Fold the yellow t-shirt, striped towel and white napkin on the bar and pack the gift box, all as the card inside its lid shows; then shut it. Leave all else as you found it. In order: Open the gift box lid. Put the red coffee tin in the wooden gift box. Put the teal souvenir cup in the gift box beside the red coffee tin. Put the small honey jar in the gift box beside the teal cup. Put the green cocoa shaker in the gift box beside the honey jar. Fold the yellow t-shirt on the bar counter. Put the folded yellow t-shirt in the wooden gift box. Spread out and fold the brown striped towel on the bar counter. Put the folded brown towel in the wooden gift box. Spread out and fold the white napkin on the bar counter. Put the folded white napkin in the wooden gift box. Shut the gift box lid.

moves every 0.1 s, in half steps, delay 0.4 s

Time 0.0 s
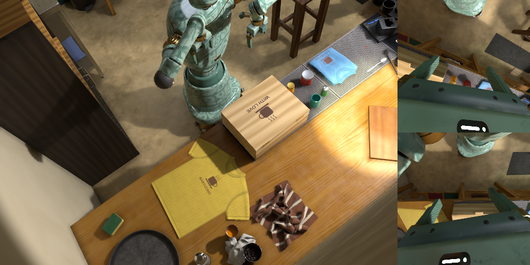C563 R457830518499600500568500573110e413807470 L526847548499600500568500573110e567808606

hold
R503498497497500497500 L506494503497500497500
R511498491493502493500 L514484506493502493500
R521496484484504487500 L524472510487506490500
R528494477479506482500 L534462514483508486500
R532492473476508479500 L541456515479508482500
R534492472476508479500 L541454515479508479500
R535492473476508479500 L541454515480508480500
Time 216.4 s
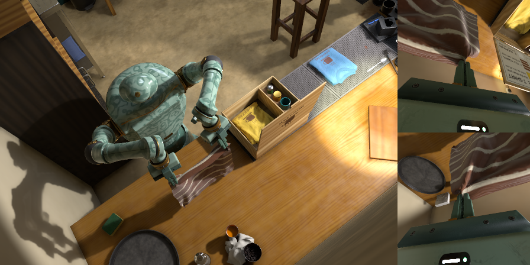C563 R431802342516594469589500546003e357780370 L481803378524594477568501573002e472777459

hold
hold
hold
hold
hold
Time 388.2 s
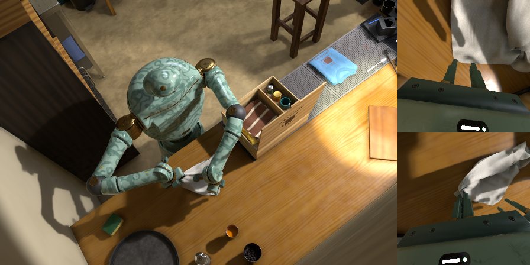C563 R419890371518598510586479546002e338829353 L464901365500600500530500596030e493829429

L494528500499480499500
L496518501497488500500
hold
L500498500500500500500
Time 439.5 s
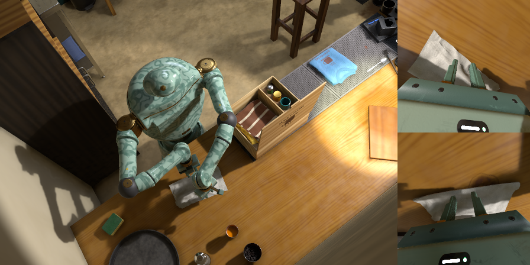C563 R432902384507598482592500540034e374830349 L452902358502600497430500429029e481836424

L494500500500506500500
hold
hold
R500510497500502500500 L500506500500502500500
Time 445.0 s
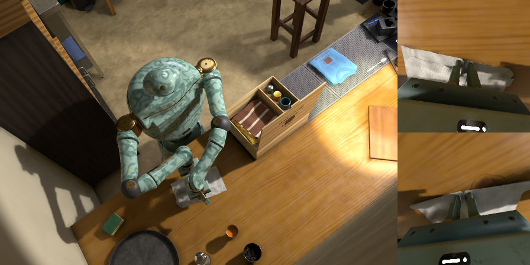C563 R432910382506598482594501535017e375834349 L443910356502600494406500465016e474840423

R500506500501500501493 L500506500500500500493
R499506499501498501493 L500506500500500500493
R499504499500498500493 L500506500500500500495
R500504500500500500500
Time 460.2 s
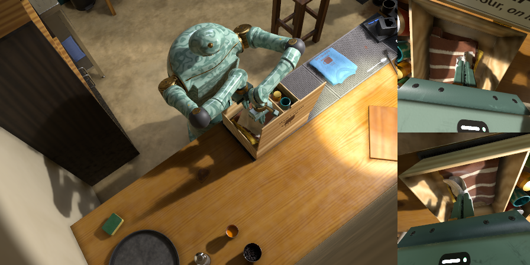C563 R507873462515597481579500562002e455808416 L524873440507599491421500438002e565812501

R527512521 L527512521
R528512523 L527512521
R527514521 L526516520
R524518521 L526518520
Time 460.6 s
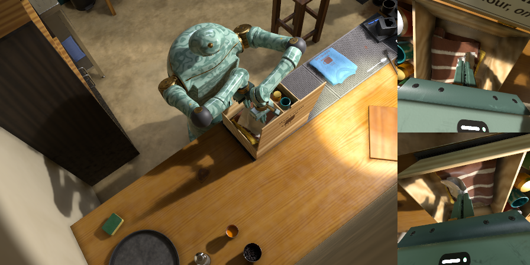C563 R509874464515597481579500562002e457808417 L527874441507599491421500438002e567813503

R524522518 L523520520500500500500
R521522518 L521522518
R521524518 L520524517
R520524517 L521524515
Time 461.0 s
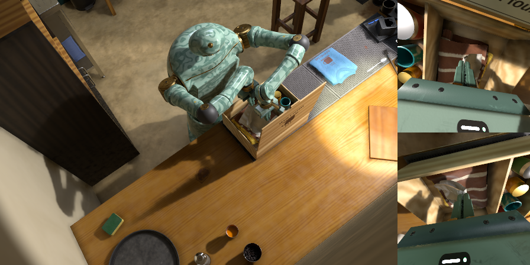C563 R515877468515597481579500562002e463810422 L532877446507599491421500438002e571814508

R518526515 L520526517
R518526515 L518528515
R517528514e518528510 L516530513
R514530511 L514530511
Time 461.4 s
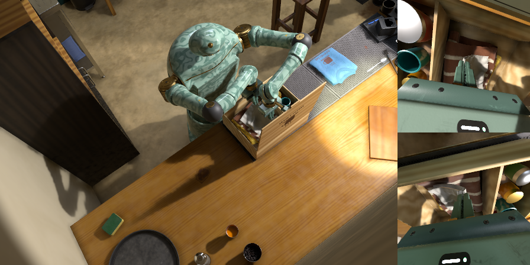C563 R519882472515597481579500562002e469813425 L537882449507599491421500439002e575817512

R511524508 L510524510
R507518507 L507516507
L504508504
R500502503
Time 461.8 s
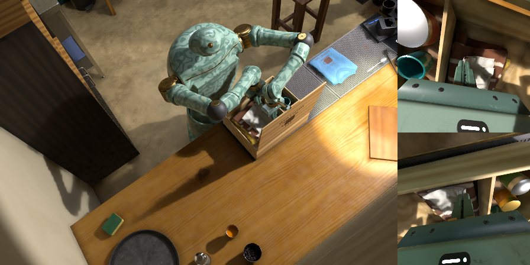C563 R523888475515597481579500562002e473818429 L541888452507599491421500438002e578821516

hold
hold
hold
R499500499501502501510 L499498501499500501510
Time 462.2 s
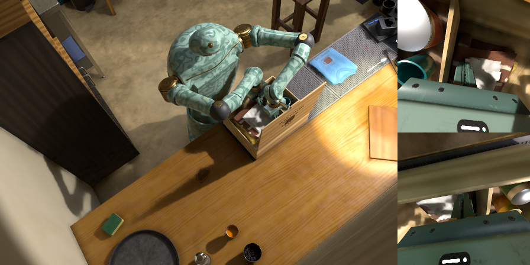C563 R525892476515597481579500562002e475821430 L543892454507599491421500439002e579823517

R496498496 L496498499
R493496496500500500510 L491496494500500500518
R489494494 L489494492
R489486494 L490486493
R494464497 L494464497
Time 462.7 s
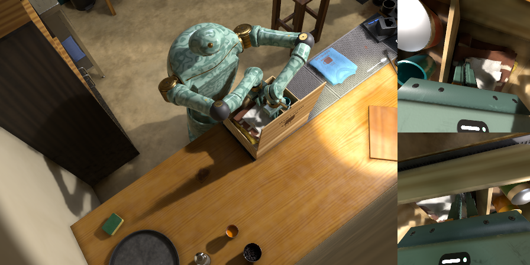C563 R525892476515597481579500561012e475821430 L543892454507599490421499438012e579823517

R497444500 L497444500
R499456501 L499456501
L499482501
hold
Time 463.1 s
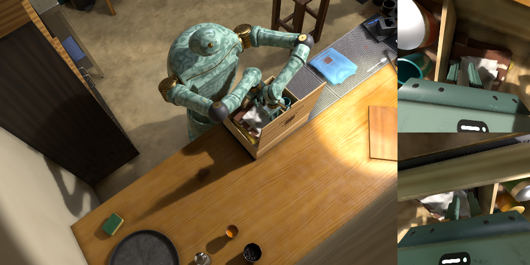C563 R523890475515597481579500561022e474820428 L541890452507599490421500438022e578822516

hold
L499498501
R497496500 L499496501
R499484499 L500486500
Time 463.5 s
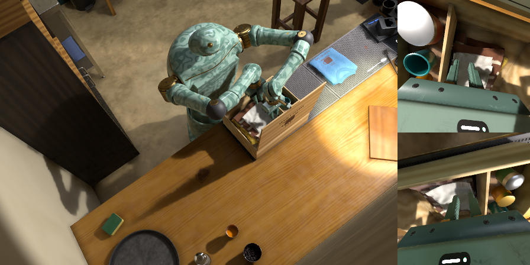C563 R523883475515597481579500561022e472815429 L541883452507599490421500438022e577818516

R499470499 L499470499
R497452500 L497450500
R496440499 L496438499
R493432496 L493432496
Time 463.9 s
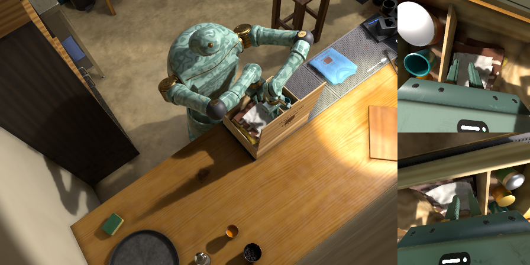C563 R523883475515597481579500561022e472815429 L541883452507599490421500439022e577818516

R490432493 L490432493501500499500
R486434492 L487432493
R486434492 L486432492
R486432492e475466500 L486432492
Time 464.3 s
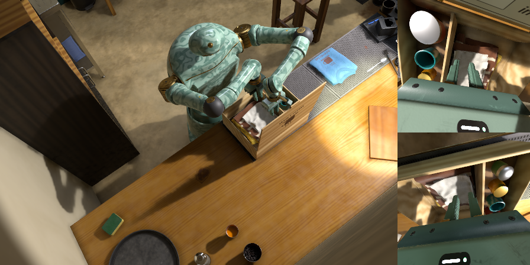C563 R523873474515597481579500561022e470809429 L540873452507599490421499438022e576813517

R486436492e476472499 L486436492
R487446493 L487448493
R491460494 L491462494
R496480499 L496478499
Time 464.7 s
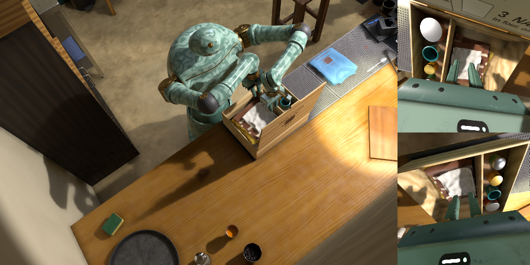C563 R520859472515597481579500561022e464801429 L538858450507599491421500439022e572806517

hold
hold
hold
hold
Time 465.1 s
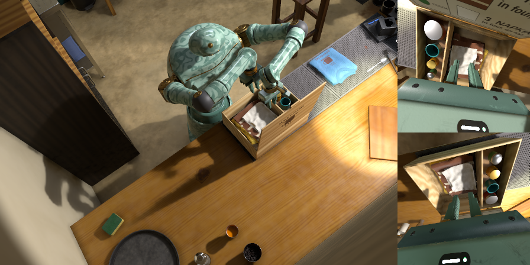C563 R518848471515597481579500561022e460796429 L536849449507599491421500439022e569800516

B495505500
B487512500
B479521500
B473527500
L499498504 B469531500
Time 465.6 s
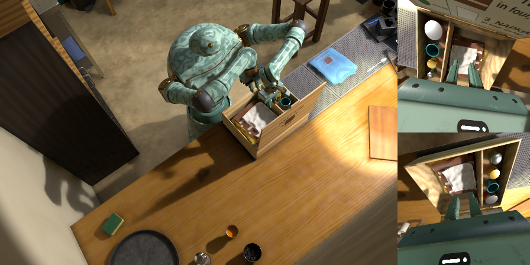C563 R518848471515597481579500561022e460795429 L536848449507599491421500439022e568799516

B469531500
B472528500
R499498499 B477523501
B485515501
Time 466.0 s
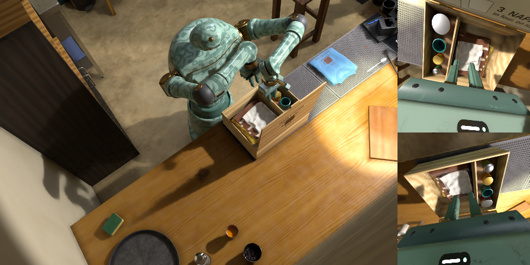C563 R520848482515597481579500561022e461795440 L537848459507599491421500439022e570799526

hold
hold
hold
hold
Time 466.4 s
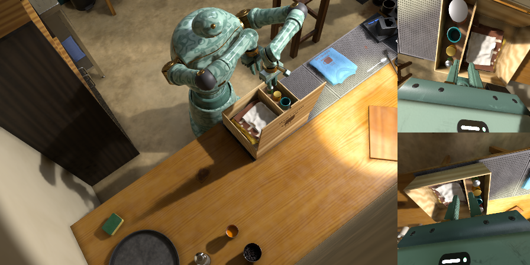C563 R522848499514597481579500561022e463795456 L539848476507599491421500439022e572799543

hold
R493492493499500499503 L513498516
R484484479497502497509 L530496527
R479474468493502496500 L550492544
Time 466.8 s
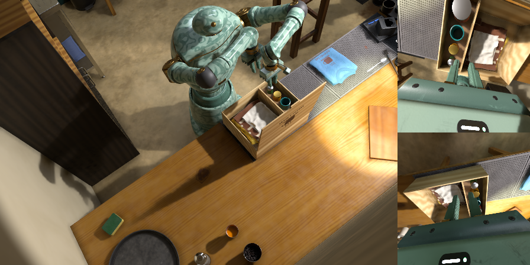C563 R522848500515597481579500561022e464795458 L540848477507599491421500438022e572799545

R473466462491502494505 L562490556
R469464458491502494500 L570492563
R469462455493504496508 L568492562
R476456453490504493500 L565492562
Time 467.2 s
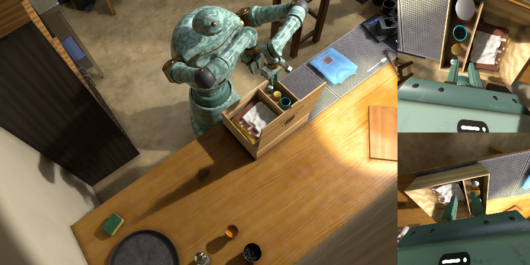C563 R521847498515597480579500561031e461794457 L543848481507599491421500438022e574799548

R487446453486502492509 L562490559
R501432453483500489500 L560490556
R515422453482500487510 L554490551
R521416453480500486500 L551492551
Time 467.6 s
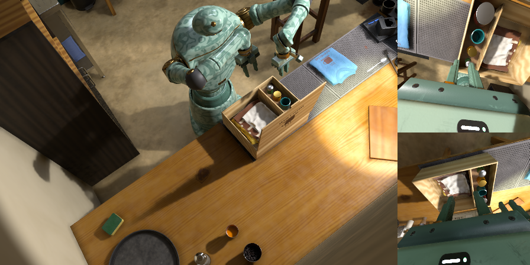C563 R515840489519595475580500559044e452790453 L556847493507599490421500438022e580801564

R522416452480500486508 L550490549
R524418450480500486500 L545492548
R528422449480500486506 L543492545
R535430442482502487500 L534496542
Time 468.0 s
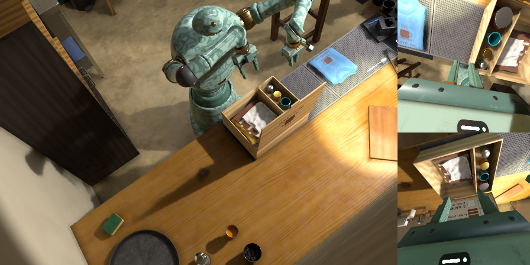C563 R515826479526590465581500559063e443783455 L568845505507599490421500439022e583804578

R542436438482500487505 L527498541
R545440435483500489500 L523500540
R544442436484500487503 L521500538500500500500
R537452449487500490500 L517498531
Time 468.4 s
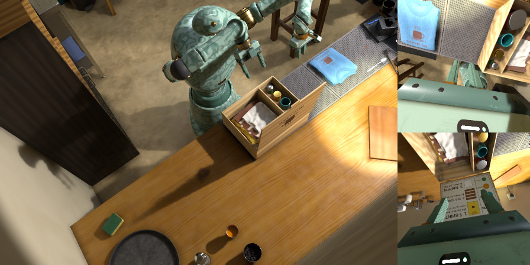C563 R521809469535581453581500559077e439777460 L578843515507599490421500439022e584807589

R525466463490500493500 L513498524
R514482480 L507498513
R504494493497500497500
hold
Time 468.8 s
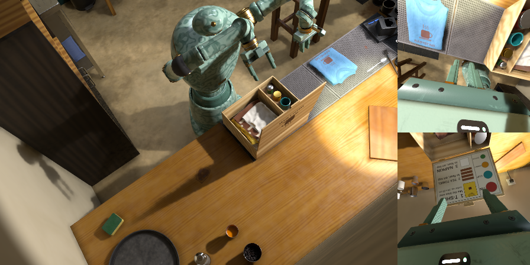C563 R530796455541572444581500559085e441776463 L583843523507599490421500439022e583810597

hold
R507500490
R517502477500500500496e516514490
R528506460
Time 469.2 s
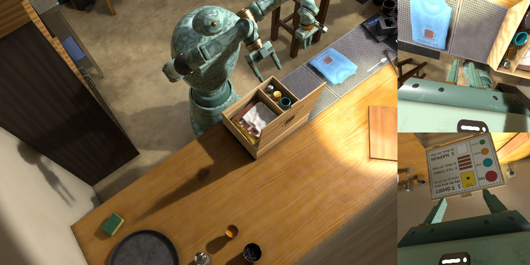C563 R533792450543568441581500559085e443776464 L585843526507599490421500439022e583811600

R534506449499500499500
R537506443
R538506445499498499495
R538506445
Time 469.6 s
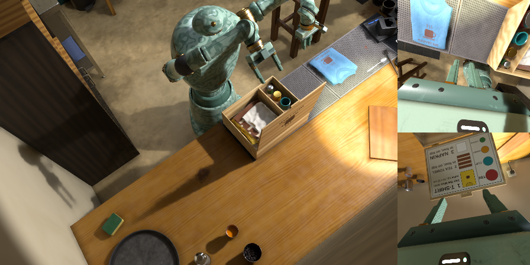C563 R535792448543568441581500559081e444777463 L585843526507599490421500439022e583811600

R537506446497500497500
R531506455
R521504467
R511500483
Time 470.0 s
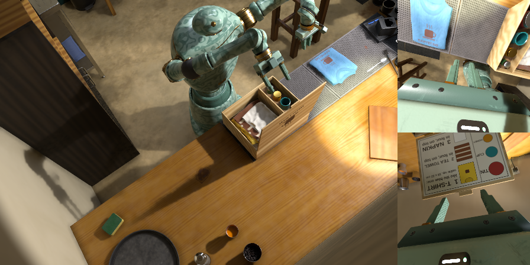C563 R543794437543568441581500559076e451782462 L585843526507599490421500439022e583811600

hold
hold
hold
hold
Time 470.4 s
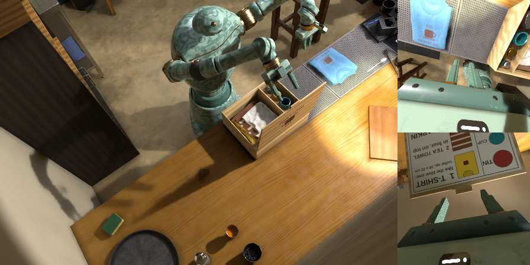C563 R549795427544567440581500559076e458786462 L585843526507599490421500439022e583811600

hold
R497496500
hold
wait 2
R500500500500500500497
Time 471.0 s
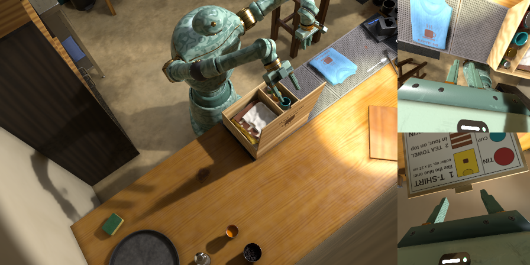C563 R550795426544567440581500559076e459787462 L585843526507599490421500439022e583811600

R501504499
R504508496500500500496
R504508493
R504506493
R503506494
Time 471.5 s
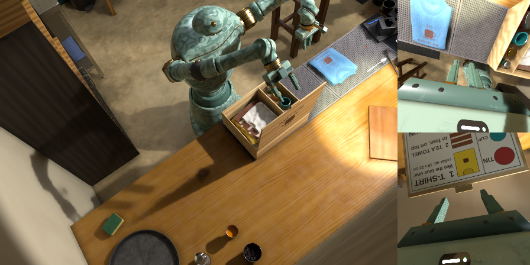C563 R550795426544567440581500559076e459787462 L585843526507599490421500439022e583811600

R504506496500500500497
R504508493
R504508493
R504506493
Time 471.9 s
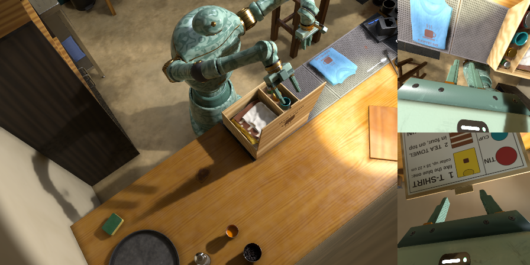C563 R551797425544567440581500559072e459788462 L585843526507599490421500439022e583811600

R504506496
R504506496
R504506493500500500497
R504506493500500500497
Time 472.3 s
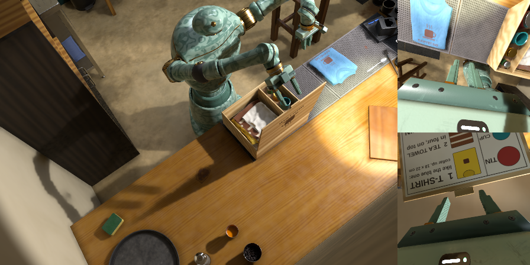C563 R552799423544567440581500559069e460789461 L585843526507599490421500439022e583811600

R504508493
R503508494
R503506494
R504506493
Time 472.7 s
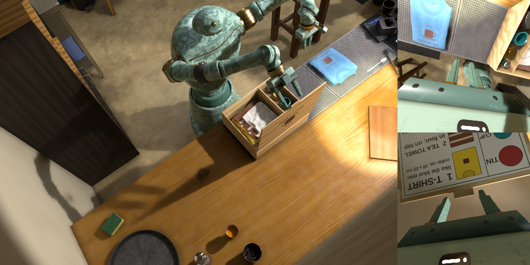C563 R553800422544567440581500559066e462790461 L585843526507599490421500439022e583811600

R506506494
hold
hold
hold
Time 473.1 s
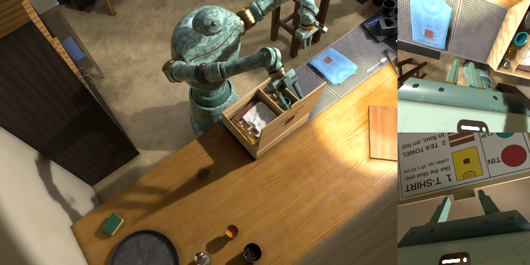C563 R554802420544567440581500559066e463791461 L585843526507599490421500439022e583811600

R499498501500500500493
hold
R499498501500500500493
R499498501500500500493
R497500500500500500493
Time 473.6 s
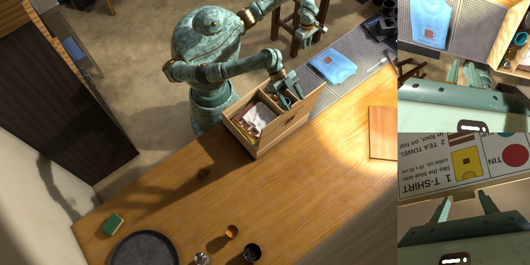C563 R555803420544567440581500559066e463792461 L585843526507599490421500439022e583811600

R499500501500500500493
hold
hold
R499500499500500500493
